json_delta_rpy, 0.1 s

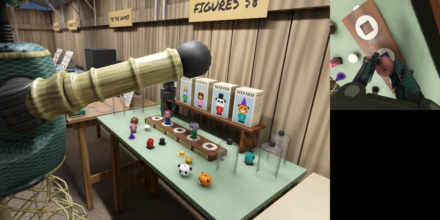R 729 6 103, 0 0 -100, 72 -69 0, 41. Base. Camera 94 -955 505, 51 80 -32, 85 -53 2

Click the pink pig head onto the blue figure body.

{"arm": {"position": {"x": 0.7, "y": -0.7, "z": -1.9}, "grip": 0.28}}
